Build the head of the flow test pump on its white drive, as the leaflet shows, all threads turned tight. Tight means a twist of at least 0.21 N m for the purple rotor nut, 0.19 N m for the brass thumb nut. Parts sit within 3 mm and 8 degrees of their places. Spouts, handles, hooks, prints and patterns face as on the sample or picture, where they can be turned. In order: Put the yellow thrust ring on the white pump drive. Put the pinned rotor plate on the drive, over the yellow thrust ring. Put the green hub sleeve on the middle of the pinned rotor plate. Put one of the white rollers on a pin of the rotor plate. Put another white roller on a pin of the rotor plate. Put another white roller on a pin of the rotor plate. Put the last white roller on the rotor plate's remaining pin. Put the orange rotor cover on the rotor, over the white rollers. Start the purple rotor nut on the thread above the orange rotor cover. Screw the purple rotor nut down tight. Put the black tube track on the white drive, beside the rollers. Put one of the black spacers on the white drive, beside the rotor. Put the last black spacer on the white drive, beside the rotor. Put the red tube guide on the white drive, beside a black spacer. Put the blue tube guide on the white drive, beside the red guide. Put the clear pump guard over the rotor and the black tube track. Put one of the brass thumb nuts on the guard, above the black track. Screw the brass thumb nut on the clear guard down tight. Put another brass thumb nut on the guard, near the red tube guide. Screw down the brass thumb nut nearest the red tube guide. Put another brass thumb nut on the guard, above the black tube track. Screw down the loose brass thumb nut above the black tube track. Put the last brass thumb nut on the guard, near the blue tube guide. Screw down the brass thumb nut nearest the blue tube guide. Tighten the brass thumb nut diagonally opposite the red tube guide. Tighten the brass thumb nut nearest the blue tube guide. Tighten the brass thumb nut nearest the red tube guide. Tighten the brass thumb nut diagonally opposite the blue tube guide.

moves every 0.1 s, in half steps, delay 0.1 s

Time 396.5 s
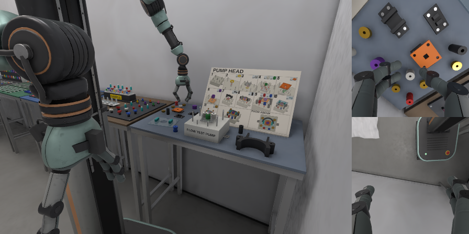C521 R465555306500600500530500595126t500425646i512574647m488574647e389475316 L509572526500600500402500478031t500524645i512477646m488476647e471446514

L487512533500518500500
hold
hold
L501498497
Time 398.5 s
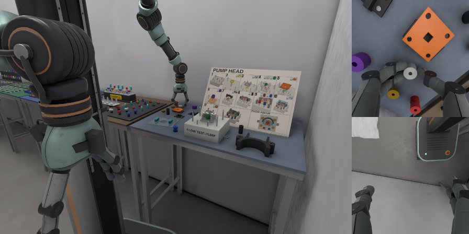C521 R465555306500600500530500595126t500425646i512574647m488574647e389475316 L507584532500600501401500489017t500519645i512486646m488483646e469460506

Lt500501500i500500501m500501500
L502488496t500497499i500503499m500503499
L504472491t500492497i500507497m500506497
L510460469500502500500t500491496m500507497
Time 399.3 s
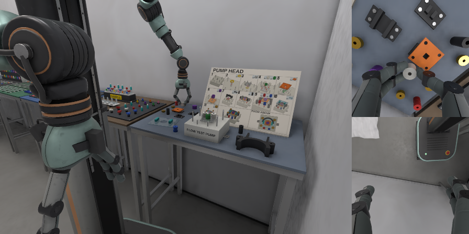C521 R465555306500600500530500595126t500425646i512574647m488574647e389475316 L512573517500600501400500491013t500517644i512488646m488485646e471446514

L530454400498504501500
L529456402
L529454402500502500500
L530454404499504498500
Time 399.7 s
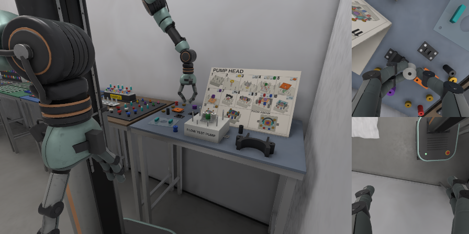C521 R465555306500600500530500595126t500425646i512574647m488574647e389475316 L519563496499600501400500493013t500517644i512488646m488485646e476442516

L531454401
L529456402498504501500
L529456402
L530464400500504500500
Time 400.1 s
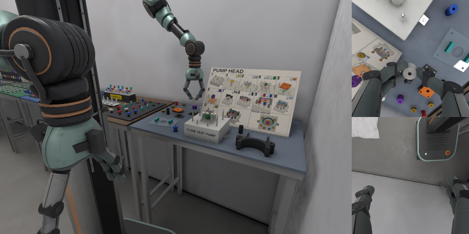C521 R465555306500600500530500595126t500425646i512574647m488574647e389475316 L526554475500600500400500496013t500517644i512488646m488485646e474450512

L531474394
L528490401500504500500
L529504402500504500500
L527516411500504500500
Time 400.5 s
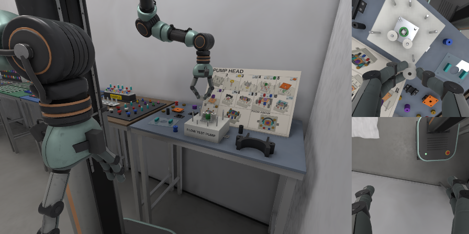C521 R465555306500600500530500595126t500425646i512574647m488574647e389475316 L533550453500600500400500499013t500517644i512488646m488485646e466478489

L525524412500504500500
L522530423
L512534449500502500500
L504532479
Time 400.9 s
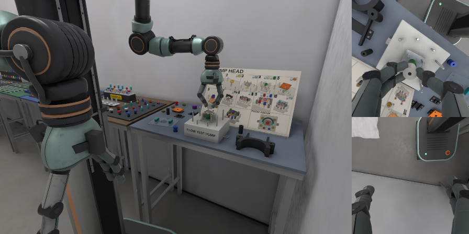C521 R465555306500600500530500595126t500425646i512574647m488574647e389475316 L539555436500600500400500501013t500517644i512488646m488485646e465491463

L500520496
hold
hold
hold
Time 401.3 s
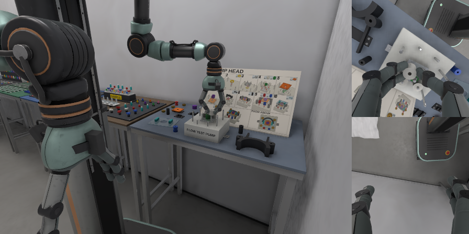C521 R465555306500600500530500595126t500425646i512574647m488574647e389475316 L539559434500600500400500502013t500517644i512488646m488485646e465492461

L499498503
L500500504
L499502503
L498504501
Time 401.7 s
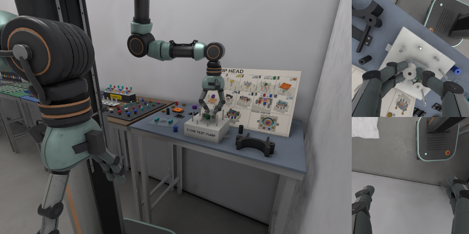C521 R465555306500600500530500595126t500425646i512574647m488574647e389475316 L539559435500600500400500502013t500517644i512488646m488485646e465492462

L498504501
L500506500
L500504500
Lt500493498i500505498m500506498
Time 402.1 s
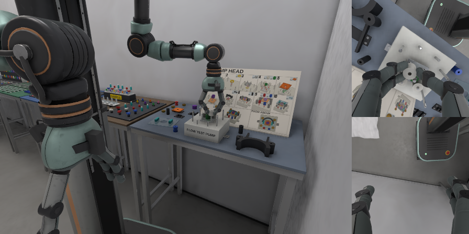C521 R465555306500600500530500595126t500425646i512574647m488574647e389475316 L539560435500600500400500502013t500517644i512488646m488485646e465492461

Lt500495498i500504498m500505498
hold
L498502501
L498510501i500504499m500504499
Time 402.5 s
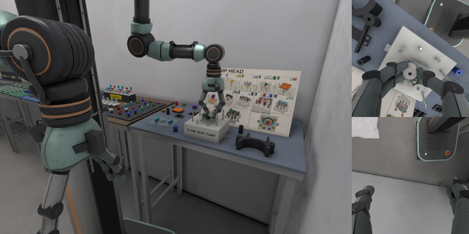C521 R465555306500600500530500595126t500425646i512574647m488574647e389475316 L539560435500600500400500502014t500518645i512488646m488485646e465492461

L498520501
L500524500
L500522500t500496499i500503499m500504499
L498514501t500499500i500501500m500501500
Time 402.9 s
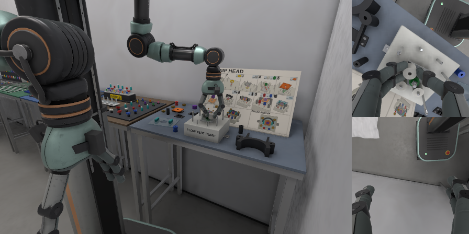C521 R465555306500600500530500595126t500425646i512574647m488574647e389475316 L539565435500600500400500502014t500517644i512488646m488485646e465492460

L499506503t500501500i500499500m500499500
Lt500502500i500498500m500498500
Lt500503500i500497500m500497500
L500500500
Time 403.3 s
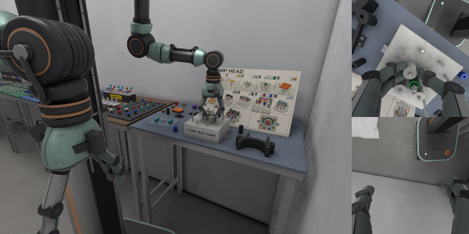C521 R465555306500600500530500595126t500425646i512574647m488574647e389475316 L538566435500600500400500502018t500519645i512486646m488483647e465492460

Lt500501500
Lt500499500
Lt500499500i500496500m500498500
L499488503t500501500
L497470506500502500500i500496500
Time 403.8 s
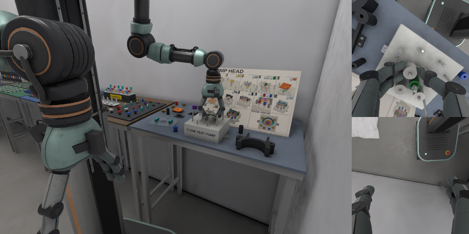C521 R465555306500600500530500595126t500425646i512574647m488574647e389475316 L539566435500600500400500502021t500520645i512483646m488481647e465492460

L491456524500510500500t500504500i500495500m500496500
L483450551500520500500
L478454570500526500500
L477462580500528500500
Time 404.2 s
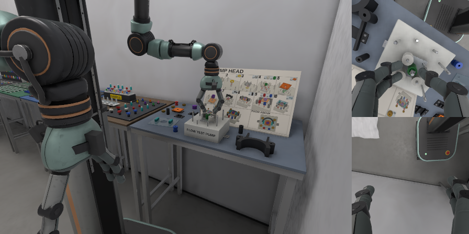C521 R465555305500600500530500595126t500425646i512574647m488574647e389475316 L536557442500600501401500512029t500524645i512478646m488477647e464486476

L477474585498532501500
L476490586498534501500
L479506584500532500500
L480514585500530500500
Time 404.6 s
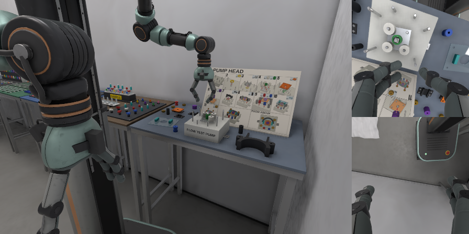C521 R465555306500600500530500595126t500425646i512574647m488574647e389475316 L531553460500600500406500535030t500524645i512477646m488476647e468466502

L480518585500530500500
L480520585500532500500
L483522586500532500500
L485524587502532499500
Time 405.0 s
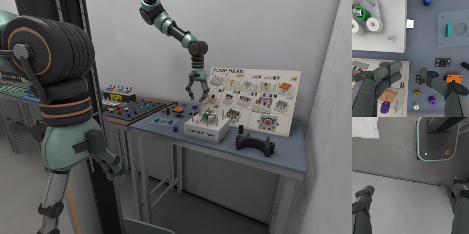C521 R465555306500600500530500595126t500425646i512574647m488574647e389475316 L526557479500600500417500556031t500524645i512477646m488476647e475448514

L489526585502532499500
L493528585502532499500
L497528583501532497500
L498530584501532497500
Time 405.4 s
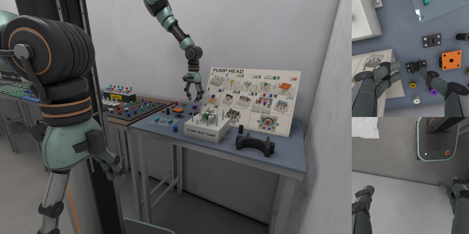C521 R465555306500600500530500595126t500425646i512574647m488574647e389475316 L524563498501600500433501574031t500524645i512477646m488476647e477443515

L508530581501532497500
L520528579502536496500
L537524569502536496500
L553520560503536494500
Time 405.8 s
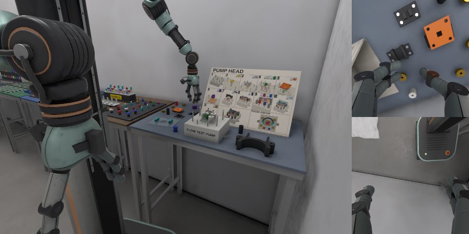C521 R465555306500600500530500595126t500425646i512574647m488574647e389475316 L527570516503600500454501589031t500524645i512477646m488476647e476451512

L567516549503536494500
L575512542505536493500
L571510535505532493500
L558506529504526495500
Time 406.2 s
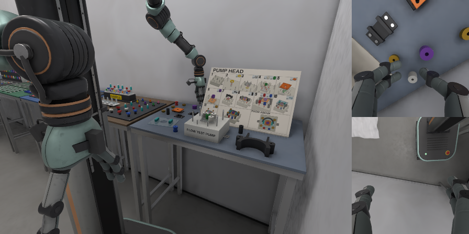C521 R465555306500600500530500595126t500425646i512574647m488574647e389475316 L542574527509600500478502598031t500524645i512477646m488476647e484463505

L538504517503518498500
L516500507503508498500
hold
hold
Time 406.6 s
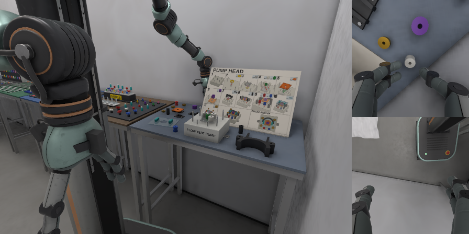C521 R465555306500600500530500595126t500425646i512574647m488574647e389475316 L549575530510599501488500599031t500524645i512477646m488476647e488466502

hold
hold
L500508500
L502520499
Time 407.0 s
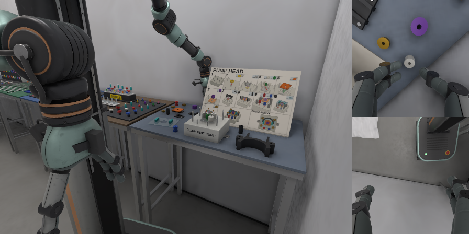C521 R465555306500600500530500595126t500425646i512574647m488574647e389475316 L549575530510599501488500599031t500524645i512477646m488476647e489466501

L501528497
L499530498
L499526498
L499520498t500497501i500504501m500505500
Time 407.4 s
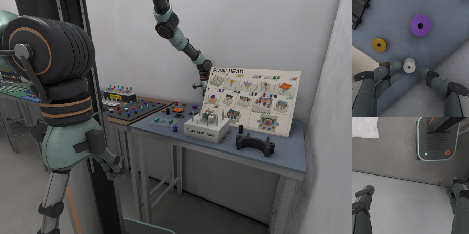C521 R465555306500600500530500595126t500425646i512574647m488574647e389475316 L549581530510599501488500599031t500524645i512477646m488476647e493471495

L499512498t500489501i500511501m500512500
Lt500499500i500501500m500501500
L499500498t500494498i500505498m500505498
Lt500497499i500503499m500502499
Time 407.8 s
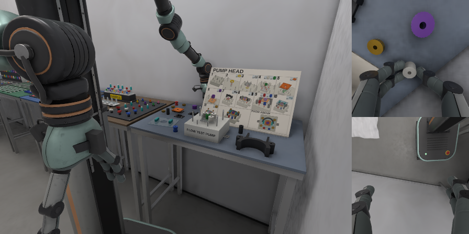C521 R465555306500600500530500595126t500425646i512574647m488574647e389475316 L549584530510599501488500599020t500519646i512482647m488482647e495473494

Lt500494499i500506499m500505499
Lt500492497i500507498m500507498
Lt500489496i500509497m500509497
hold
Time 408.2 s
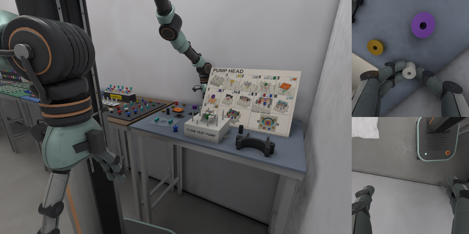C521 R465555306500600500530500595126t500425646i512574647m488574647e389475316 L549584530510599501488500599014t500516645i512485646m488485646e495473494

L498494501
L495480499
L485466495498498501500
L461462488499494503500
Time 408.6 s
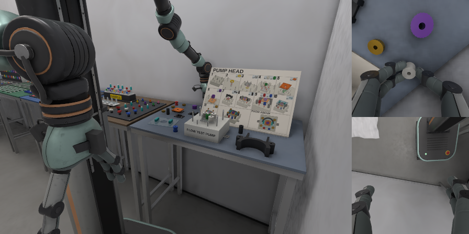C521 R465555306500600500530500595126t500425646i512574647m488574647e389475316 L548581530510599501488500599013t500515645i512485646m488485646e491470498

L435462480499490505500
L422462473499488505500
L422462473497486506500
L425464470497486506500
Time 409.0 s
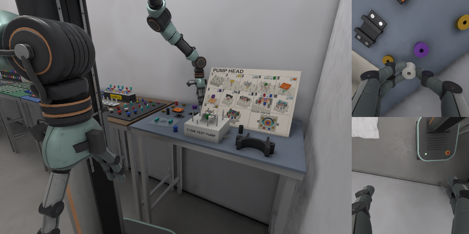C521 R465555306500600500530500595126t500425646i512574647m488574647e389475316 L534573526507600502481500598013t500515645i512485646m488485646e478455510

L429466465497488506500
L441468449499494505500
L458474434499500505500
L479482420499506505500
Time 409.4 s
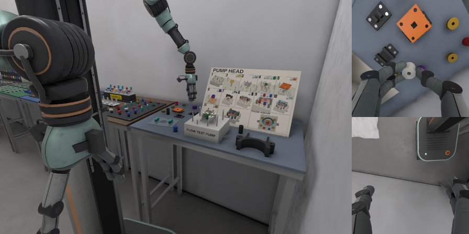C521 R465555306500600500530500595126t500425646i512574647m488574647e389475316 L521567517502600501474500597013t500515645i512485646m488485646e478439517

L500488412499510503500
L511490411500510500500
L515490413500510500500
L511486415498508501500
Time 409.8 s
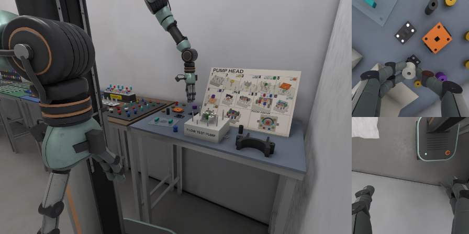C521 R465555306500600500530500595126t500425646i512574647m488574647e389475316 L521564498501600500481500598013t500515645i512485646m488485646e475444515

L509478416
L507472415499498498500
L505468416501496497500
L503464417501494497500
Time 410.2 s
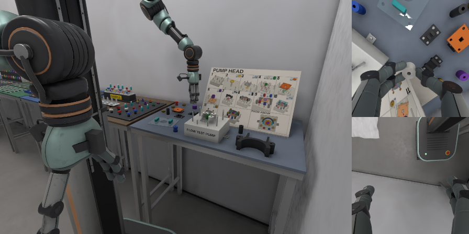C521 R465555306500600500530500595126t500425646i512574647m488574647e389475316 L523560480502600500482500598013t500515645i512485646m488485646e471450512

L503464417500492496500
L503470417500494496500
L507478415500498496500
L511490415501504495500
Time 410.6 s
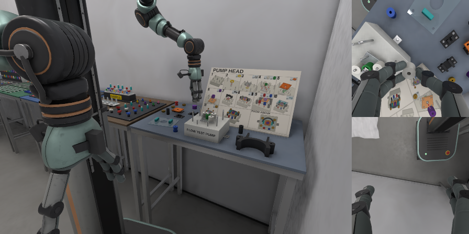C521 R465555306500600500530500595126t500425646i512574647m488574647e389475316 L524553462505600500478501598013t500515645i512485646m488485646e462464502

L516502415501510495500
L518512416500512493500
L516520424501514495500
L510528450502510496500
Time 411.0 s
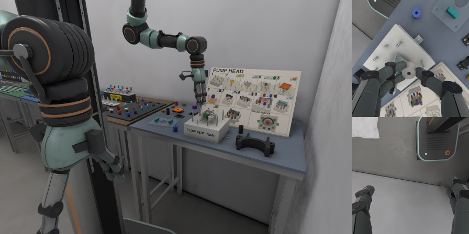C521 R465555306500600500530500595126t500425646i512574647m488574647e389475316 L528554444509600501485501599013t500515645i512485646m488485646e452483476

L505532476501504497500
L501522495
hold
L501500502
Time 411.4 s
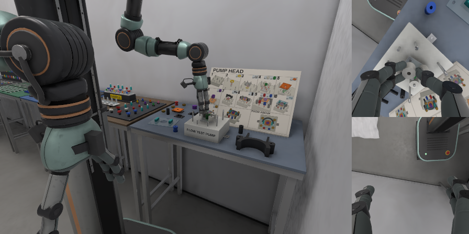C521 R465555306500600500530500595126t500425646i512574647m488574647e389475316 L529559439511599501488500599013t500515645i512485646m488485646e451486469

hold
hold
hold
L500500500
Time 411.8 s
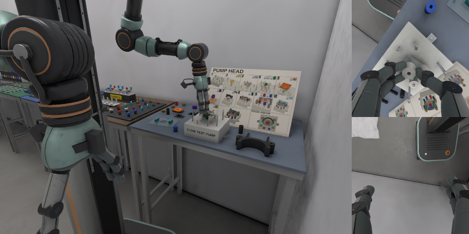C521 R465555306500600500530500595126t500425646i512574647m488574647e389475316 L529559439511599501488500599013t500515645i512485646m488485646e451486469

L498502501
L498504501
L500506500
L500506500
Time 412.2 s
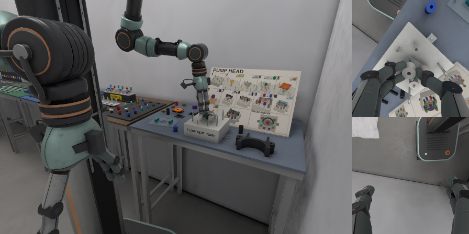C521 R465555306500600500530500595126t500425646i512574647m488574647e389475316 L529560440511599501488500599013t500515645i512485646m488485646e451486468

L500504500
hold
hold
hold
L500510500
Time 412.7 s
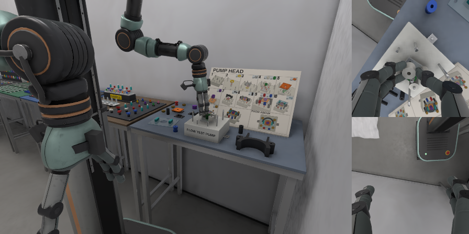C521 R465555306500600500530500595126t500425646i512574647m488574647e389475316 L529561439511599501488500599013t500515645i512485646m488485646e451486468

L500520500
L500524500
L500522500t500493498i500506498m500506498
L500512500t500498499i500502499m500502499
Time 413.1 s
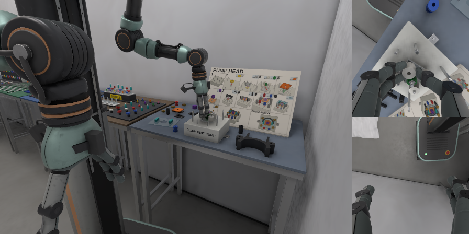C521 R465555306500600500530500595126t500425646i512574647m488574647e389475316 L529565440511599501488500599013t500515645i512485646m488485646e451487466

L500506500t500501500i500499500m500499500
Lt500502500i500498500m500498500
Lt500503500i500497500m500497500
Li500497500m500497500
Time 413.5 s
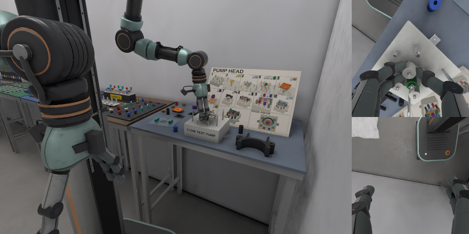C521 R465555306500600500530500595126t500425646i512574647m488574647e389475316 L529566439511599501488500599017t500518645i512484646m488483646e452487466

hold
L500496500t500501500i500498500
L500480500t500502500i500498500m500499500
L499460503t500505500i500495500m500496500
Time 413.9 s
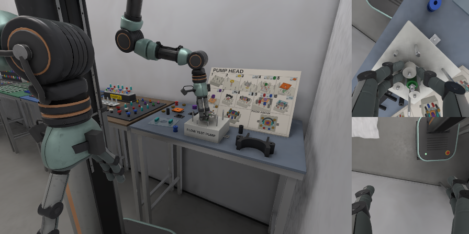C521 R465555306500600500530500595126t500425646i512574647m488574647e389475316 L529565439511599501488500599023t500520645i512481646m488481646e451487466

L500440516501496502500t500513500i500487500m500487500
L500430532499490503500t500520500i500480500m500480500
L503448558498482504500t500518500i500482500m500481500
L503474581497476506500i500488500m500488500
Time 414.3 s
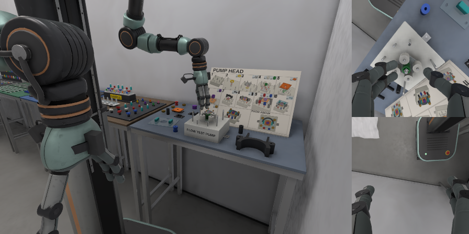C521 R465555305500600500530500595126t500425646i512574647m488574647e389475316 L529552446509600501481500598058t500538645i512463647m488463646e455480483

L506490594497474506500
L506498598497472506500
L502502600497468506500
L495504604500466507500
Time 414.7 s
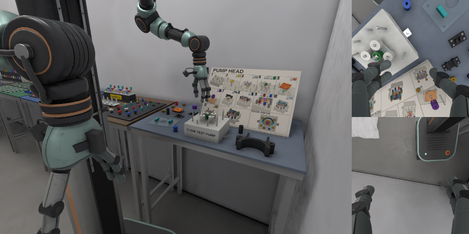C521 R465555306500600500530500595126t500425646i512574647m488574647e389475316 L530551468504600500460501592068t500543645i512458647m488458646e471456509

L486512600499468505500
L477522596499468505500
L464530590499468503500
L454538584501470502500
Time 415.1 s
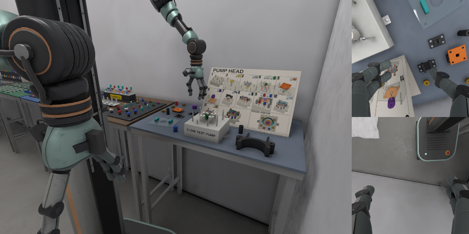C521 R465555306500600500530500595126t500425646i512574647m488574647e389475316 L524556489500600500439500579068t500543645i512458647m488458646e484435518

L446544575500472500500
L441548573500472500500
L440548572502472499500
L442548568502472499500
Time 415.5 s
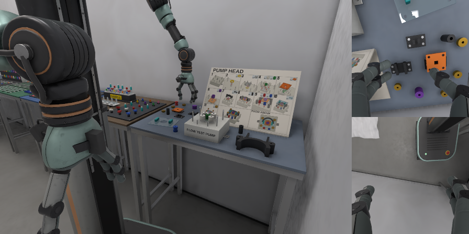C521 R465555306500600500530500595126t500425646i512574647m488574647e389475316 L512567505500600500423500564068t500543645i512458647m488458646e474439517

L450544561500476500500
L462534547500482500500
L476520530501488502500
L490508510
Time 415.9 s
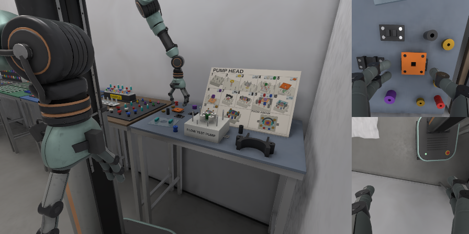C521 R465555306500600500530500595126t500425646i512574647m488574647e389475316 L503575516500600499415500552068t500543645i512458647m488458646e466446513

L498500501
L501498497502500499500
hold
L499498498
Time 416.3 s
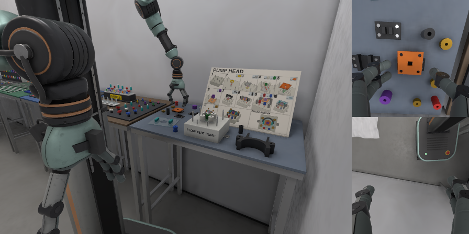C521 R465555306500600500530500595126t500425646i512574647m488574647e389475316 L503575516500600500414500552068t500543645i512458647m488458646e466446513

hold
L500504500
L501514497
L501524497
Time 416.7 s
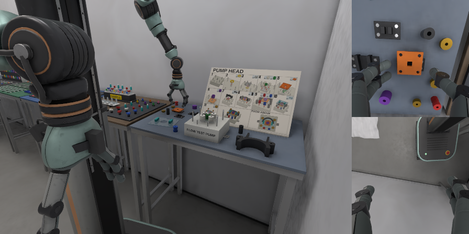C521 R465555306500600500530500595126t500425646i512574647m488574647e389475316 L503576516500600500414500552068t500543645i512458647m488458646e465448512

L501528497
L501528497
L501524497500500500500t500499500i500501500m500501500
L499516498t500491500i500509500m500509500
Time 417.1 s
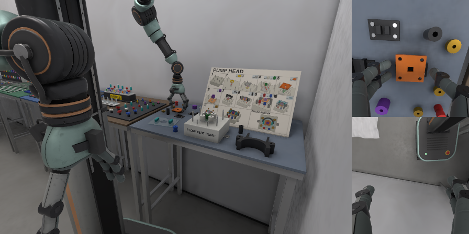C521 R465555306500600500530500595126t500425646i512574647m488574647e389475316 L503583516500600500414500552068t500543645i512458647m488458646e463456508

Lt500498500i500501500m500501500
L500500500t500494500i500504500m500504500
Lt500495500i500505500m500505500
Li500505500m500505500
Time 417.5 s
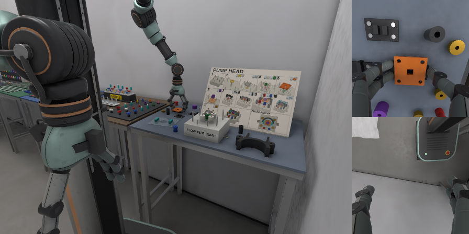C521 R465555306500600500530500595126t500425646i512574647m488574647e389475316 L503584516500600500414500552056t500536645i512463647m488463646e462458507

Lt500495500i500505500m500505500
Lt500498500i500502500m500501500
Lt500493499i500504499m500504499
Lt500489498i500508499m500508499
L501488497t500488498
L502472496t500488498i500509499m500509499
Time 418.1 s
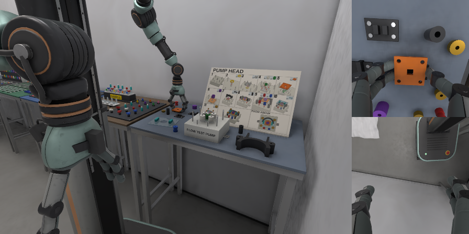C521 R465555306500600500530500595126t500425646i512574647m488574647e389475316 L503583516500600500414500552052t500534645i512465647m488465646e462457507

L509460476500498500500
L522458446i500510498
L532456424500498500500
L535454417500496500500
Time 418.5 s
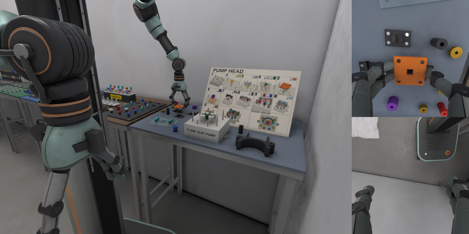C521 R465555306500600500530500595126t500425646i512574647m488574647e389475316 L507574506500600500414500551051t500534646i512466647m488465647e465449512

L536452415
L536450415500496500500
L534452418
L534452418498496501500
